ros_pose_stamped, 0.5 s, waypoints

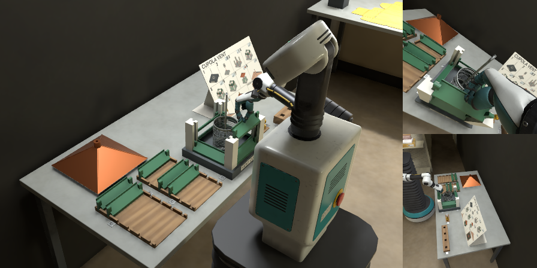R 481 -551 206, -2 10 -99, 100 2 -2, 0, tips 14 39 124, 24 53 125, 6 52 125, -10 43 56, -22 42 51. Base. Camera -323 750 1222, 50 -64 -58, -79 -62 1
pose: {position: {x: 0.4811, y: -0.5506, z: 0.2059}, orientation: {x: -0.699, y: -0.713, z: -0.028, w: 0.042}}
gripper: {position: 0.0000}
thumb: {thumb_x: 0.0145, thumb_y: 0.0392, thumb_z: 0.1239}
index: {index_x: 0.0235, index_y: 0.0525, index_z: 0.1252}
middle: {middle_x: 0.0064, middle_y: 0.0523, middle_z: 0.1255}
ring: {ring_x: -0.0098, ring_y: 0.0432, ring_z: 0.0560}
little: {little_x: -0.0217, little_y: 0.0417, little_z: 0.0508}
base: {forward: 0.0000, left: 0.0000, turn_left: 0.000}

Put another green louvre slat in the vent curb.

pose: {position: {x: 0.4792, y: -0.5506, z: 0.1861}, orientation: {x: -0.698, y: -0.714, z: -0.048, w: 0.022}}
thumb: {thumb_x: 0.0147, thumb_y: 0.0497, thumb_z: 0.1202}
index: {index_x: 0.0227, index_y: 0.0472, index_z: 0.1236}
middle: {middle_x: 0.0059, middle_y: 0.0467, middle_z: 0.1229}
ring: {ring_x: -0.0100, ring_y: 0.0431, ring_z: 0.0558}
little: {little_x: -0.0213, little_y: 0.0417, little_z: 0.0508}
